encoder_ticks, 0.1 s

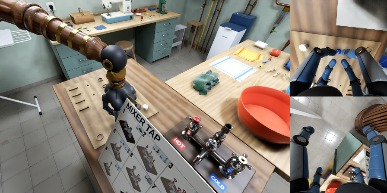R joints -37 104 81 117 74 92 9, 557 -415 324, 0 0 -100, 0 100 0, 195, tips 0 -110 179, 109 0 179, 0 109 179, -109 0 179. L joints 79 91 -108 123 -99 75 -71, 517 426 61, 0 0 -100, -43 -90 0, 32, tips 0 25 178, 25 0 178, 0 -26 179, -26 0 178. Torso joints 350. Base. Camera 439 43 569, 32 62 -71, 91 -41 4
1632,3230,2965,3374,2885,3094,2145,195,0,-110,179,109,0,179,0,109,179,-109,0,179,2950,3080,824,3445,918,2900,1242,32,0,25,178,25,0,178,0,-26,179,-26,0,178,350,0,0,2048

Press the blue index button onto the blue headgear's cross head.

1632,3230,2966,3375,2885,3094,2145,195,0,-110,179,109,0,179,0,109,179,-109,0,179,2948,3077,819,3444,912,2898,1244,32,0,26,178,26,0,178,0,-26,179,-26,0,178,350,0,0,2048
